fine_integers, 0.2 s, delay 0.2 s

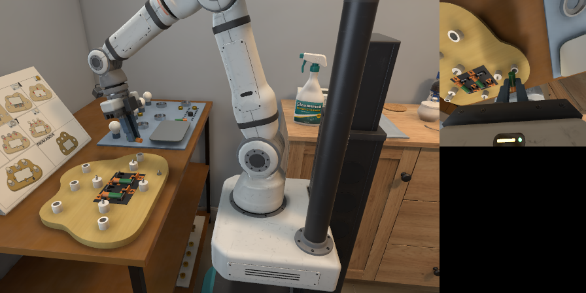R 438 -54 883, -26 9 -96, -30 -95 -1, 13. Base. Camera 78 702 1261, 12 -88 -46, -99 -13 0
43812,-5411,88329,-30282,4645,4225,1268,0,0,0

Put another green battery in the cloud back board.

43076,7146,88234,-30867,870,4345,0,-4,2,-2
